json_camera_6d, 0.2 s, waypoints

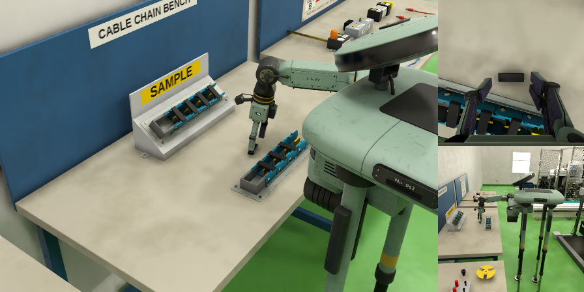R 115 -22 1614, -12 80 58, 32 -52 79, 73. Base. Camera 930, 0 -83 -56
{"arm": {"position": [0.115, -0.022, 1.614], "rotation": [-0.940, -0.282, 0.192, 0.318, -0.523, 0.791], "gripper": 0.073}, "base": [0.000, 0.000, 0.000]}

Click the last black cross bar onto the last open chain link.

{"arm": {"position": [0.112, -0.013, 1.621], "rotation": [-0.948, -0.187, 0.258, 0.318, -0.532, 0.785], "gripper": 0.073}, "base": [0.000, 0.000, 0.000]}
